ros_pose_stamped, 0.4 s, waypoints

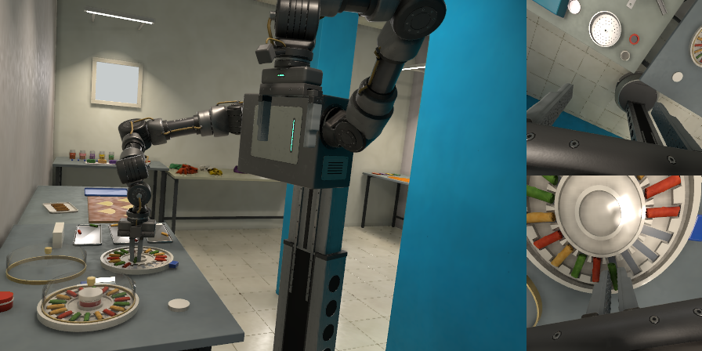R 449 -256 47, 0 0 -100, -86 51 0, 10. L 488 403 486, 0 0 -100, 0 -100 0, 110. Base. Camera 1010 930 509, -67 -74 -13, -75 66 9
right_pose: {position: {x: 0.4490, y: -0.2557, z: 0.0470}, orientation: {x: 0.495, y: -0.869, z: 0.001, w: 0.002}}
right_gripper: {position: 0.0105}
left_pose: {position: {x: 0.4882, y: 0.4034, z: 0.4861}, orientation: {x: 1.000, y: 0.000, z: 0.000, w: 0.000}}
left_gripper: {position: 0.1100}
base: {forward: 0.0000, left: 0.0000, turn_left: 0.000}

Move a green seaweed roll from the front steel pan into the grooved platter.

right_pose: {position: {x: 0.4485, y: -0.2567, z: 0.0376}, orientation: {x: 0.495, y: -0.869, z: 0.001, w: 0.003}}
right_gripper: {position: 0.0101}
left_pose: {position: {x: 0.4883, y: 0.4034, z: 0.4860}, orientation: {x: 1.000, y: 0.000, z: 0.000, w: 0.000}}
